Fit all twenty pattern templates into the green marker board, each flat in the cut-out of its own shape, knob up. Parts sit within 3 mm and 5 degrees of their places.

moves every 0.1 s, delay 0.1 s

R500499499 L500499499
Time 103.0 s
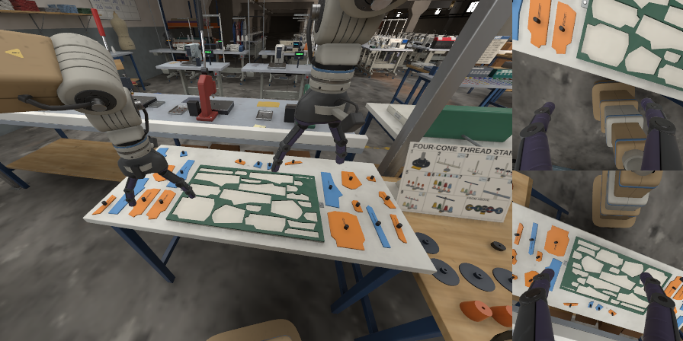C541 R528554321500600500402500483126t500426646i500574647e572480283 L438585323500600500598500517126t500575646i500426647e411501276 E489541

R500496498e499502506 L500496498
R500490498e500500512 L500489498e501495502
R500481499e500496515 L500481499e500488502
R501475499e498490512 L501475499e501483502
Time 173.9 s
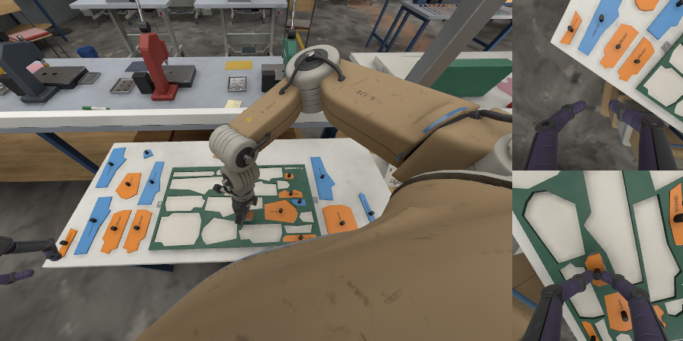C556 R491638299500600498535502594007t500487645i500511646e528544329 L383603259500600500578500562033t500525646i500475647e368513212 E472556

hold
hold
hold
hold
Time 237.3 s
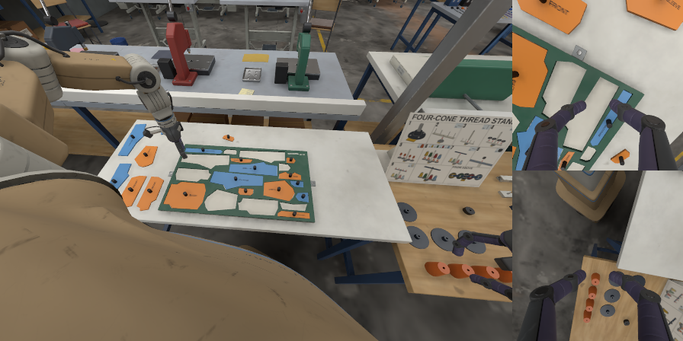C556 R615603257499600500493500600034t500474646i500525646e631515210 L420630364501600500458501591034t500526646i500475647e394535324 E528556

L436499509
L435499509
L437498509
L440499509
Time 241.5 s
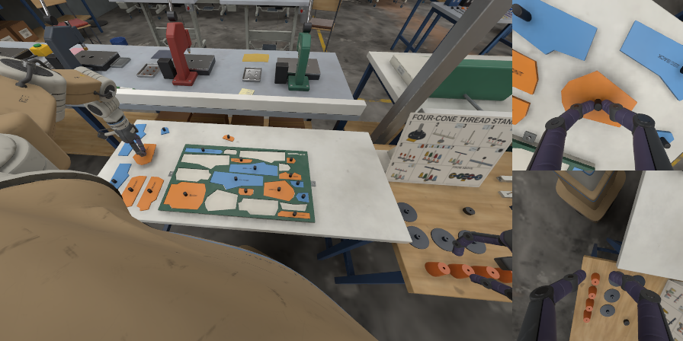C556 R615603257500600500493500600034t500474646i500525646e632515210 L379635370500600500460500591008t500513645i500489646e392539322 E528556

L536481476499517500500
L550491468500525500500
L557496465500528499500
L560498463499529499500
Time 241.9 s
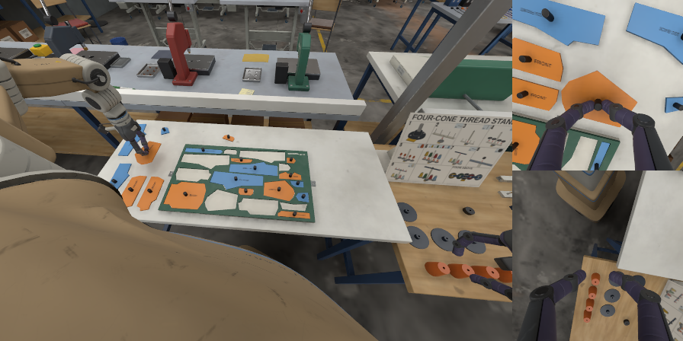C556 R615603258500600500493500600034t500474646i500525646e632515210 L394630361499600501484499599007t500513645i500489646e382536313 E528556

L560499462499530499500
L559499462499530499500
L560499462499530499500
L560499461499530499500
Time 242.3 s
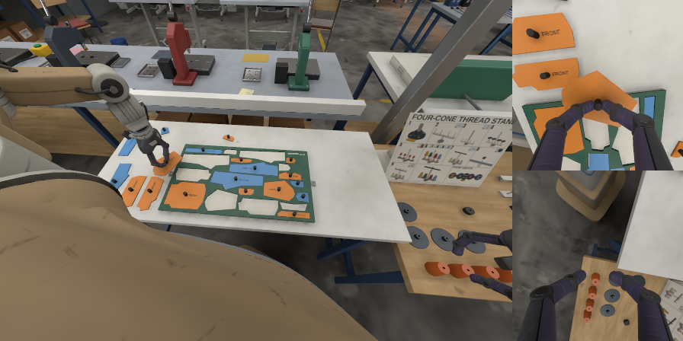C556 R615603258500600500493500600034t500474646i500525646e632515210 L418630346499600501528499596007t500513645i500489646e384536315 E528556

L559499462498529499500
L558499462498529499500
L559499462499530499500e547499536
L558500462499529499500e556499536
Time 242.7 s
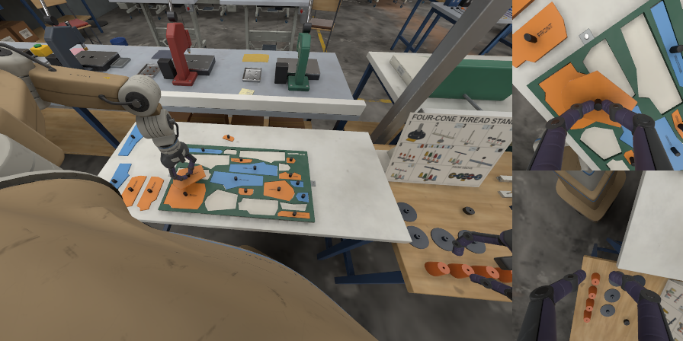C556 R615603258500600500493500600034t500474646i500525646e631516210 L442630330500600500565500576007t500513645i500489646e398536327 E528556

L558499463499529499500e566504532
L549503468499524499500e562509522
L532513478499516499500e544512512
L516520488499509500500e524516505
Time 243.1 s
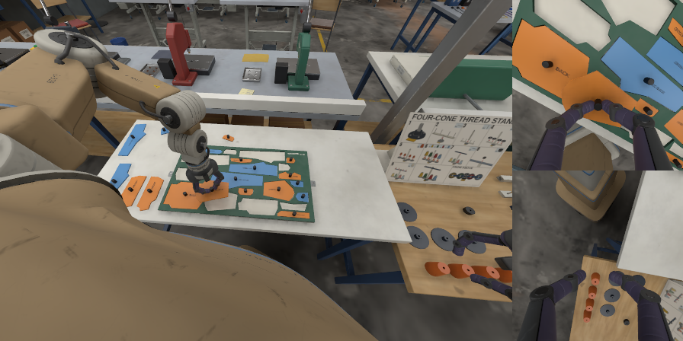C556 R615604258499600500493500600034t500474646i500525646e631516210 L464631317500600500589500546007t500513645i500489646e423539337 E528556

L505519495e509515501
L500513498
L499506499
L499501500
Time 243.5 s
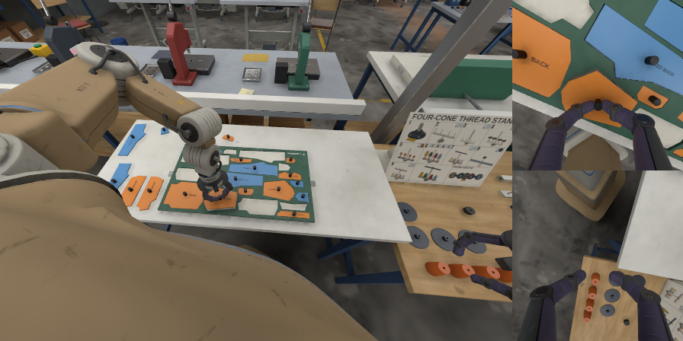C556 R615603257499600500493500600034t500474646i500525646e631515210 L467638315500600499591501542007t500513645i500489646e426544337 E528556

L499499500500500499500
hold
hold
L499500498
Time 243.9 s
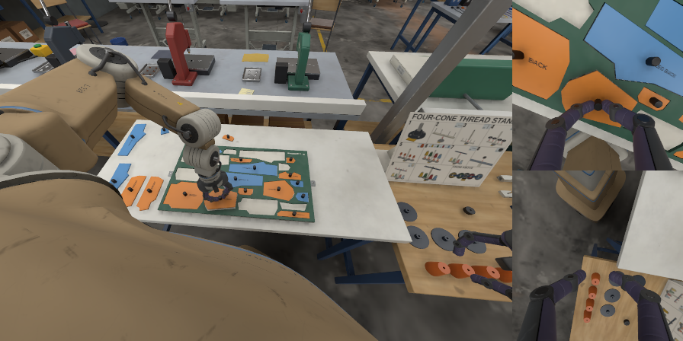C556 R615603257499600500493500600034t500474646i500525646e631515210 L467638315501600499591500542007t500513645i500489646e425544337 E528556

L498501498501501500500
L498502499
L499502499
L499503499
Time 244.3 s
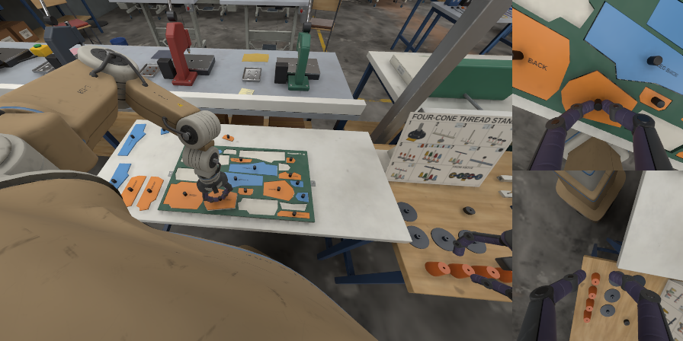C556 R615603257499600500493500600034t500474646i500525646e631515210 L467639315501600500591500541007t500513645i500489646e425545337 E528556

L499503499
L499503500
L499502500
hold
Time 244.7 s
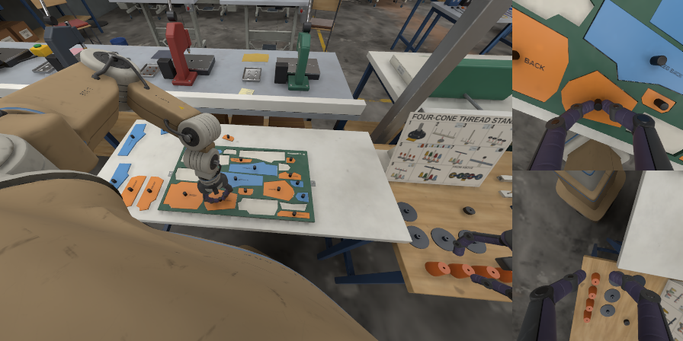C556 R615603257499600500493500600034t500474646i500525646e631515210 L467641315501600500591500541007t500513645i500489646e425546337 E528556

hold
Lt500493497i500511495
L499498499t500498499i500504499
L500497499t500501500i500499500
L500494499t500503500i500497500
L499487499t500505500i500495500
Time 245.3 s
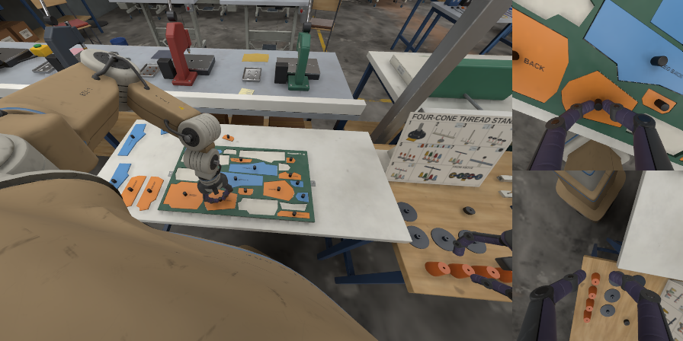C556 R615603257499600500493500600034t500474646i500525646e631515210 L467641315501600500591500541010t500515646i500488647e425545337 E528556

L497480500t500512500i500486500
L488475501t500509500i500488500
L474474503i500492500
L455483506
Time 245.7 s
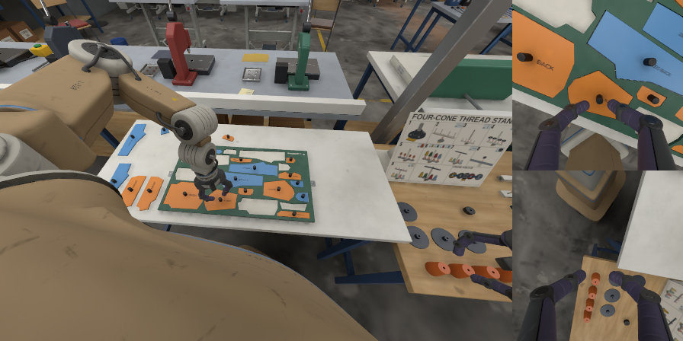C556 R615603257499600500493500600034t500474646i500525646e631515210 L463632315501600500591499541032t500525646i500476646e418539336 E528556

L439494508
L432499508
L432500509
L432499509
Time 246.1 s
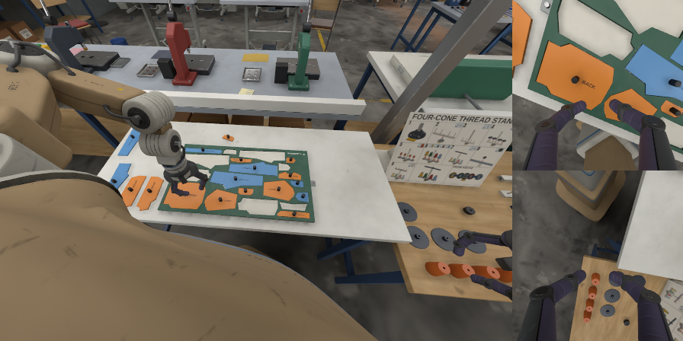C556 R615603257499600500493500600034t500474646i500525646e631515210 L439630319501600500591499541034t500526646i500475646e387537318 E528556

L431499509
L432499509
L436500508e478501452
L448505506501500502500e486503466
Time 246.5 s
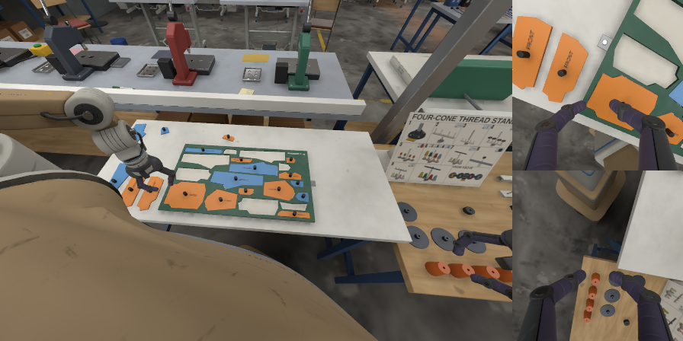C556 R615603258499600500493500600034t500474646i500525646e632515211 L411630324501600499591499541034t500526646i500475646e371537293 E528556

L464511504
L481514502
L494513500
L499507499
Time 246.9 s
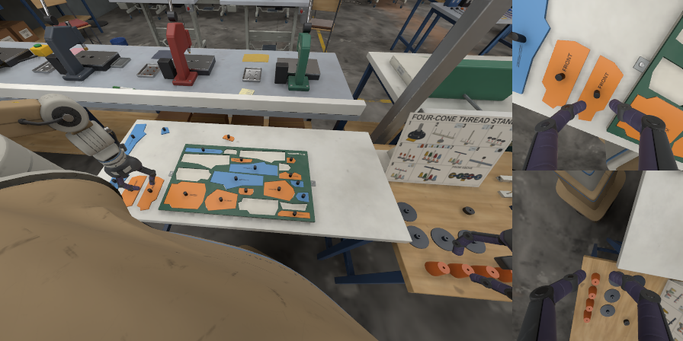C556 R615603258499600500493500600034t500474646i500525646e632515211 L398635326500600500591500541034t500526646i500475646e369537290 E528556

L500501499
hold
hold
L501505499t500496500i500505500
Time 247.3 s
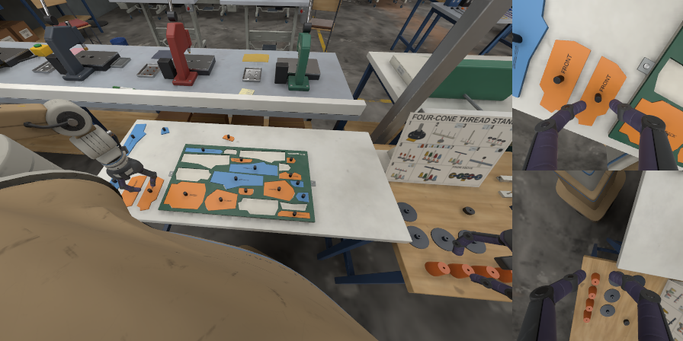C556 R615603258500600500493500600034t500474646i500525646e632515211 L397637326500600500591500541034t500526646i500475646e369537290 E528556

L501511499500500499500
L501513500t500496500
L500511500t500496500i500505500
L500507499t500496500i500504500
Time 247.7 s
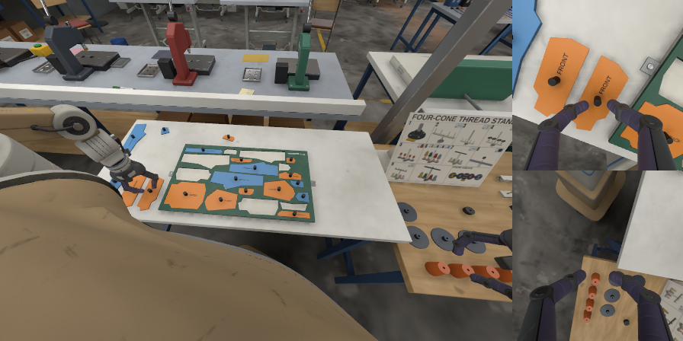C556 R615603258500600500493500600034t500474646i500525646e632515211 L398642326500600500591500541024t500521646i500480646e371538293 E528556

L500503498t500496500i500505500
Lt500496500i500505500
L500499499t500496500i500505500
Lt500496500i500504500
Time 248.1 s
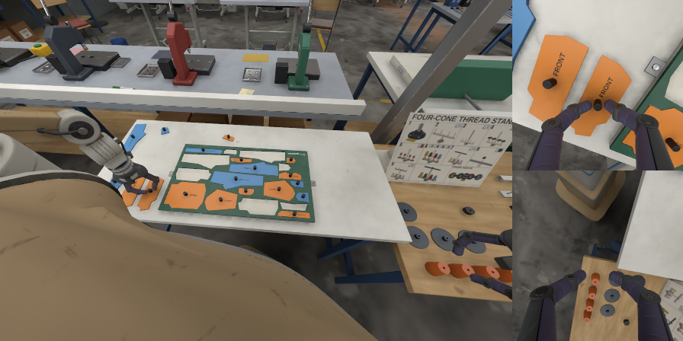C556 R615603258500600500493500600034t500474646i500525646e632515211 L397643326500600500591500541014t500516646i500485646e371538294 E528556

Lt500496500i500505500
Lt500501500i500501500
Lt500497499i500506498
Lt500493497i500512495
Lt500489496i500515493
hold
